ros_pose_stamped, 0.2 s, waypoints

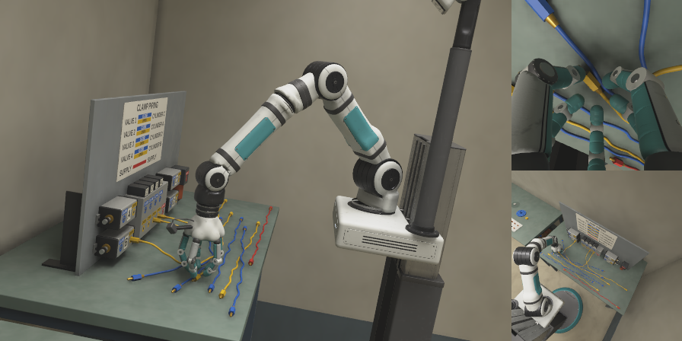R 512 300 29, 0 -1 -100, -21 -98 1, 41, tips 0 -35 147, 23 -7 147, 15 20 146, -15 20 146, -23 -7 146. Base. Camera 285 1620 565, 9 -98 -19, -98 -12 15
pose: {position: {x: 0.5125, y: 0.2999, z: 0.0294}, orientation: {x: 0.995, y: -0.104, z: 0.000, w: 0.003}}
gripper: {position: 0.0406}
thumb: {thumb_x: 0.0000, thumb_y: -0.0349, thumb_z: 0.1469}
index: {index_x: 0.0232, index_y: -0.0075, index_z: 0.1466}
middle: {middle_x: 0.0148, middle_y: 0.0203, middle_z: 0.1462}
ring: {ring_x: -0.0146, ring_y: 0.0202, ring_z: 0.1462}
little: {little_x: -0.0231, little_y: -0.0074, little_z: 0.1464}
base: {forward: 0.0000, left: 0.0000, turn_left: 0.000}

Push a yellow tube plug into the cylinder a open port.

pose: {position: {x: 0.5106, y: 0.3003, z: 0.0228}, orientation: {x: 0.995, y: -0.104, z: 0.001, w: 0.002}}
gripper: {position: 0.0401}
index: {index_x: 0.0232, index_y: -0.0071, index_z: 0.1466}
middle: {middle_x: 0.0146, middle_y: 0.0202, middle_z: 0.1462}
ring: {ring_x: -0.0149, ring_y: 0.0206, ring_z: 0.1463}
little: {little_x: -0.0231, little_y: -0.0072, little_z: 0.1464}
base: {forward: -0.0001, left: 0.0000, turn_left: 0.000}
